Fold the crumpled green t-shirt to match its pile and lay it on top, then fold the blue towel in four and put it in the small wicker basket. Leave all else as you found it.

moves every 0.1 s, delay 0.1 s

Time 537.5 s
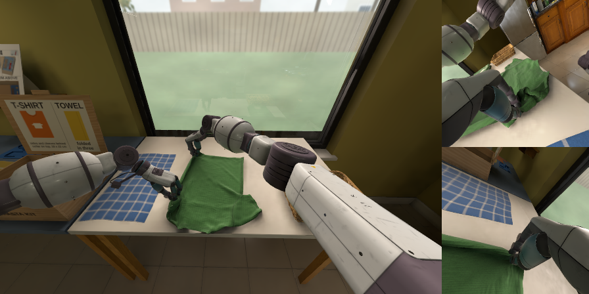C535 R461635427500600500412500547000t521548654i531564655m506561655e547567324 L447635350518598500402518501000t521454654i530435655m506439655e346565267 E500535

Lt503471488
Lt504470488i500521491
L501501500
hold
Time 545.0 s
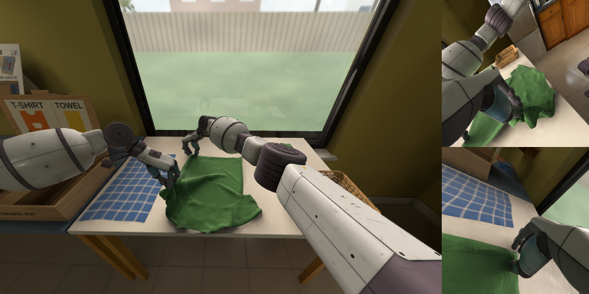C535 R456637427500600500412500547029t521533653i530583654m506582655e540568324 L448612348509600500400509498000t522453654i534439655m506441654e344555268 E500535

R500500500
hold
Rt500502500m500498500
Rt500505500i500496500m500495500
Rm500495500
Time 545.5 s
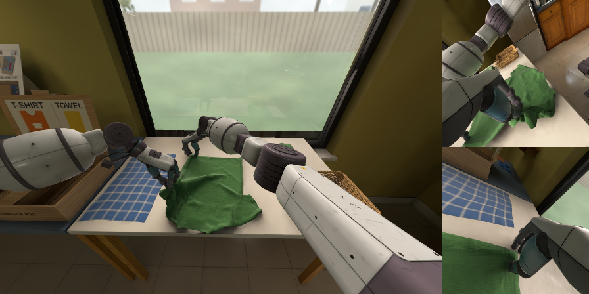C535 R456637427500600500412500547026t521535653i530582654m506580655e540568324 L448612348509600500400509498000t522453654i534439655m506441654e344555268 E500535

Rt500504500i500496500m500494500
Rt500504500i500496500m500494500
Rt500504500i500496500m500494500
Rt500504500i500496500m500494500
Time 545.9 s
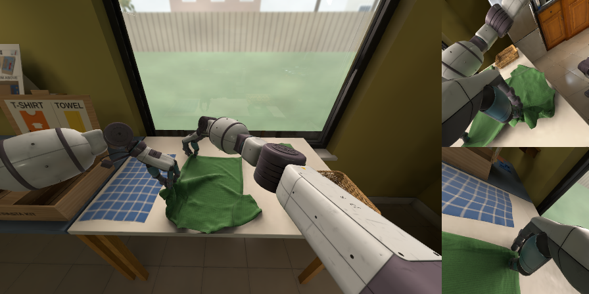C535 R456637427500600500412500547016t522539653i530577654m506574655e540568324 L448612348509600500400509498000t522453654i534439655m506441654e344555268 E500535

Rt500504500i500496500m500494500
Rt500504500i500496500m500494500
Rt500504500i500496500m500494499
Rt500504500i500496500m500494499
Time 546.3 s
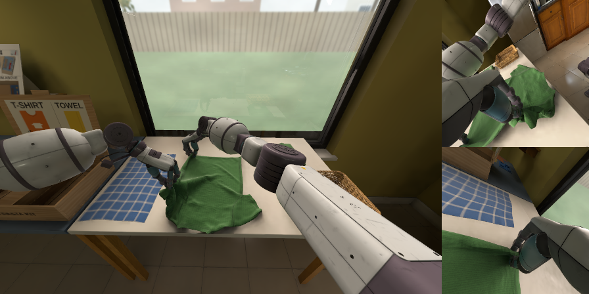C535 R456637427500600500412500547004t522544653i530572654m506566655e540568324 L448612348509600500400509498000t522453654i534439655m506441654e344555268 E500535

Rt500505500i500495500m500495500
Rt500505500i500495500
Rt500505500i500495500m500498500
Rt500506500i500494500
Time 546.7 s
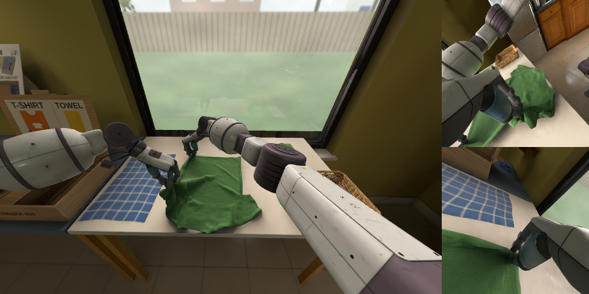C535 R456637427500600500412500547000t522547654i530568655m506562655e540568324 L448612348509600500400509498000t522453654i534439655m506441654e344555268 E500535

Rt500507499i500493499
Rt500508498i500494498m500498499
Rt501518494i499488495m501494497
Rt502528489i499482492m501491495
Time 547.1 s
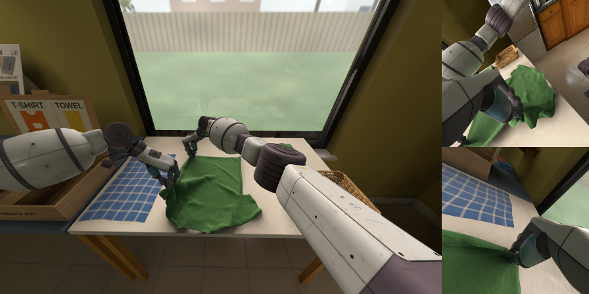C535 R456637427500600500412500547000t522549654i530567656m506561655e540568324 L448612348509600500400509498000t522453654i534439655m506441654e344555268 E500535

Rt503530487i498479491m501491495
hold
Rt503529488
hold
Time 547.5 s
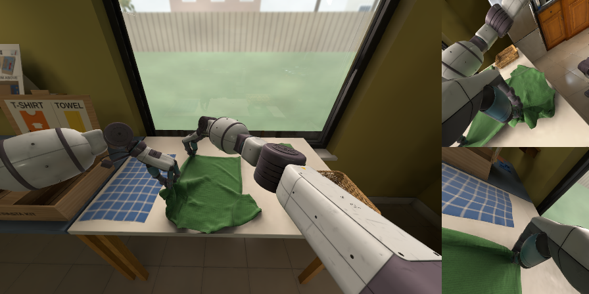C535 R456637427500600500412500547000t519550654i525567655m506560654e540568324 L448612348509600500400509498000t522453654i534439655m506441654e344555268 E500535

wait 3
R501496500 L502500502500500501500
R502491499501500501500e512495503 L504499504500500503500
R504486499501500503500 L508498506500500505500
R507484499501500503500 L511498507500500505500
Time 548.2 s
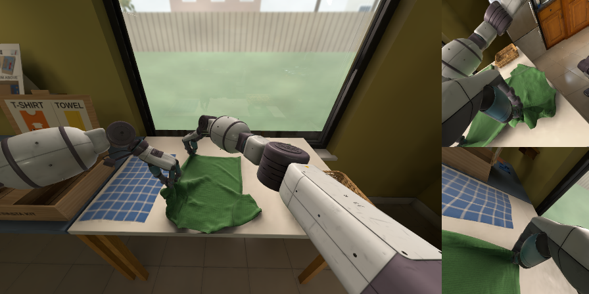C535 R457634427499600501411499546000t519550654i525567655m506560654e543567324 L449612349506600500400506498000t522453654i534439655m506441654e345555269 E500535

R509484499502500504500 L513498506500500505500e509493516
R510486498502500504500 L514499503500500506500e510494516
R513488497502500504500 L517501502500500506500e511498516
R515488497502500504500 L520503501500500505500e512498517
